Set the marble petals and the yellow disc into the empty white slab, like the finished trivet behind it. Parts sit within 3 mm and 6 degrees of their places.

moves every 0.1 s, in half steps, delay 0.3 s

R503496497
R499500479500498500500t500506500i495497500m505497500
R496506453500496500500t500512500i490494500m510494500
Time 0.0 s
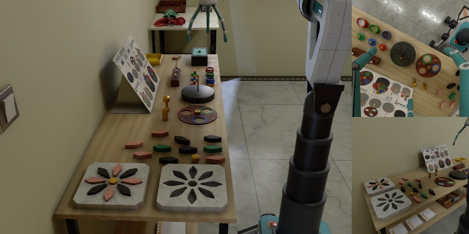C529 R529619657500600500490500401175t500404700i583548700m417548700e619561671

R490516419500492500500t500512500i490494500m510494500
R487522393500488500500t500511500i491495500m509495500
R486526374500486500500t500511500i490495500m510495500
R486530366500486500500t500511500i491495500m509495500
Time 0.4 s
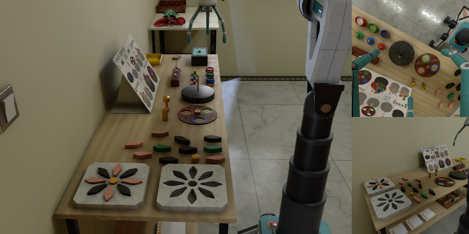C529 R529620652500600500492500400157t500415700i573542700m427542700e617562671

R484532363499486502500t500511500i491495500m509495500
R484532363499484502500t500511500i491494500m509494500
R484532363500484500500t500511500i491494500m509494500
R486532364500484500500t500510500i490494500m510494500e414542479
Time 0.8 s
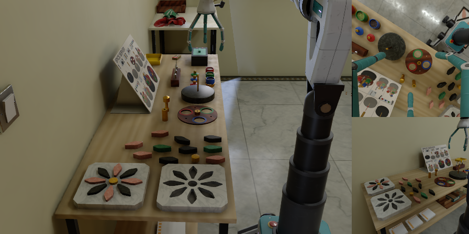C529 R526625632500600500499500400130t500430700i562536700m438536700e607567670

R486534364498486499500t500505500e410542472
R486536364498486499500t500520498i474486498m526486498
R486538366498486499500t500501500i499499500m501499500
R486542366500486500500
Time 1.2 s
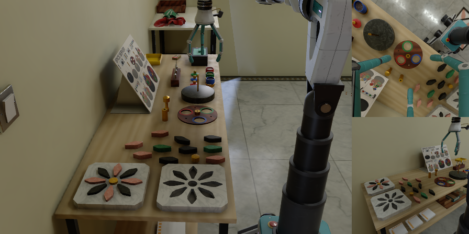C529 R523631610500600501508501400103t500442700i550529700m450529700e593574667

R485544368499486502500i512507500m488507500
R485546368499486502500
R488550375499486502500
R488554387500488500500
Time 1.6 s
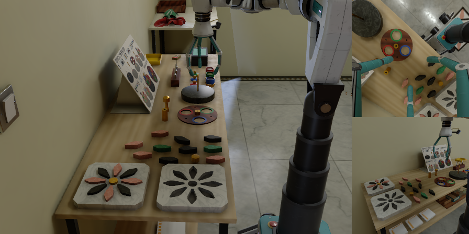C529 R520637589500600500516500401098t500444700i548527700m452527700e576583659

R491554409500490500500
R495550434
R498538462
R501522482499498502500
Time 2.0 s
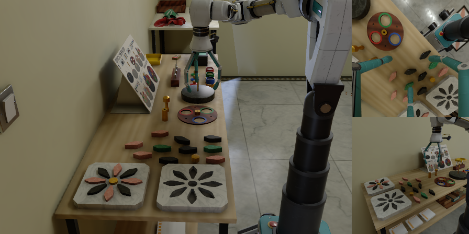C529 R518646571500600501523500403100t500444700i549528699m451528699e563592647

hold
hold
hold
hold
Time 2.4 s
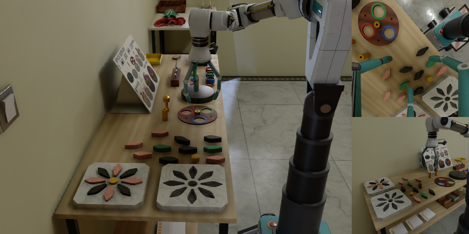C529 R517651566500600500524500403100t500444700i549528699m451528699e561595644

hold
hold
R503496495
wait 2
R501496496
hold
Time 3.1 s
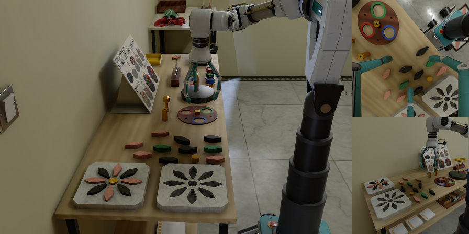C529 R518651566500600500524500403100t500444700i549528699m451528699e561596644

hold
R501500496i499500500m501500500
R501510490t500506500i494497500m506497500
R499524479500502500500t500511500i490494500m510494500
R497536464500506500500t500512500i490494500m510494500
R495542449500508500500t500512500i490494500m510494500
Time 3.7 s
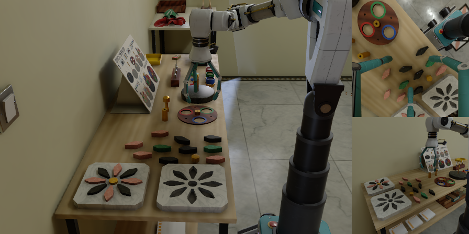C529 R517651565500600500524500403097t500445700i547528699m453528699e560596644

R494542438500510500500t500512500i490494500m510494500
R493540432500510500500t500512500i490494500m510494500
R493540432500510500500t500501499i495497500m505497500
R494538430500510500500t500511497i487492497m513492497
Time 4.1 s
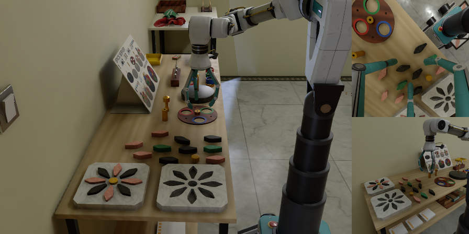C529 R517658559500600500521500402065t500462700i534520699m466520699e557600639

R493540432500510500500t500503500i499499500m501499500
R494540430499510502500t500503501i498499501m502499501
R493540432499510502500t500507499i490494498m510494498e478524451
R493542432499510502500t500521494i472484491m528484491
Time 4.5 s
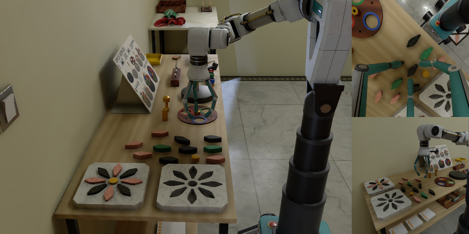C529 R515664548500600500515500401040t500473698i523513698m477513698e552606630

R493544434500510500500t500499501i502501501m498501501
R494546436500508500500
R495550441500508500500i517510505m483510505
R494554445499508502500
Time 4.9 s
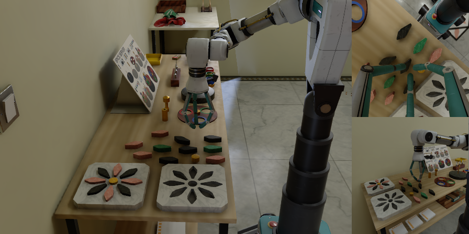C529 R514671538500600500510500400009t500484696i507504694m493504695e548610621

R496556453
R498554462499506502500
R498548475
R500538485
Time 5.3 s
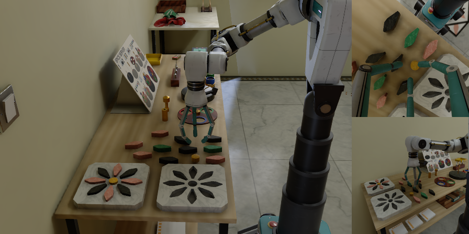C529 R512680529500600500505500400043t500472700i524514700m476514700e547615613

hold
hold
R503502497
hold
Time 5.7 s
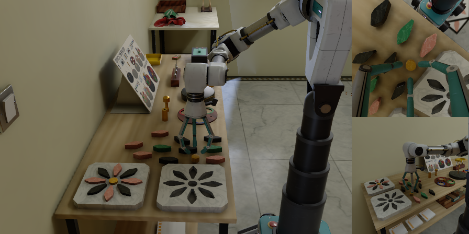C529 R512687526500600500504500400043t500472700i524514700m476514700e548618610

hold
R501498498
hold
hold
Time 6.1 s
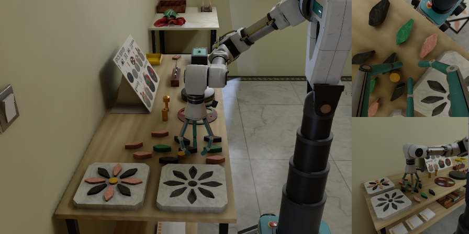C529 R512688526500600500504500400043t500472700i524514700m476514700e548618610

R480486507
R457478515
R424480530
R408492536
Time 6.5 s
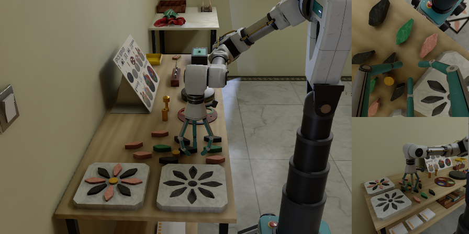C529 R512687526500600500504500400043t500472700i524514700m476514700e548618610

R415504533
R436514524
R463512513
hold
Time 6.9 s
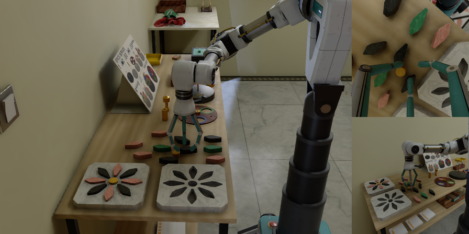C529 R499686531500600500504500400043t500472700i524514700m476514700e545614610

R496502501
hold
hold
hold
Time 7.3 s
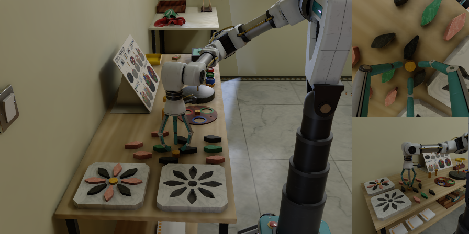C529 R494687533500600500504500400043t500472700i524514700m476514700e544614609

R502512499
R502526499
R502534499
R502532499
R502522499
hold
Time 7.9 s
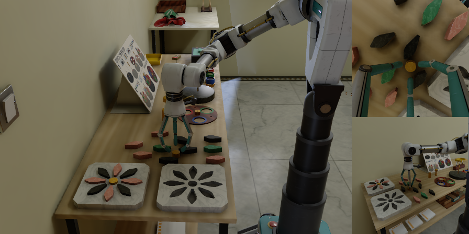C529 R494690533500600500504500400043t500472700i524514700m476514700e545615609

hold
hold
hold
Rt500504500i498499500m503499500
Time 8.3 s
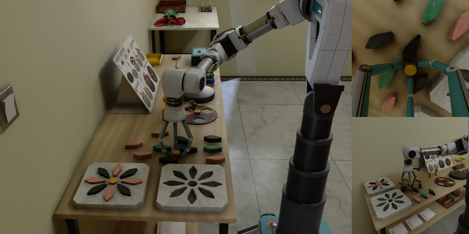C529 R494694533500600500504500400043t500472700i524514700m476514700e545616609

Rt500506500i496497500m504497500
Rt500506500i496497500m504497500
Rt500506500i496498500m504497500
Rt500506500i495498500m504498500
Rt500506500i496498500m504498500
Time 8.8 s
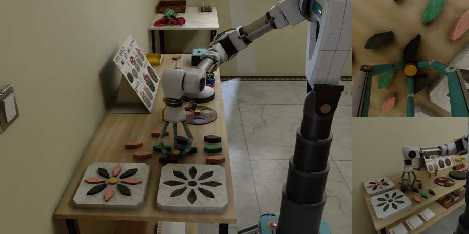C529 R494694533500600500504500400036t500477700i522512700m479512700e545616609

Rt500501500i496497500m505498500
Rt500506497i493495497m508495497
Rt500513495i485491494m515491494
Rt500518493i478489491m521488491
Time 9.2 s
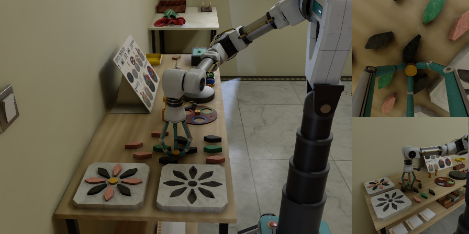C529 R494694533500600500504500400027t500482700i518511700m482511700e545616609

R501496496
R501484496t500516495i479488492m520487492
R502470494
R507454481
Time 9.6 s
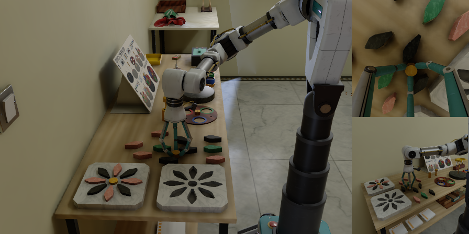C529 R494694533500600500504500400024t500484698i517510699m483510699e545616609

R515444460
R523444428504500499500
R531452399506500500500
R537464375508500500500
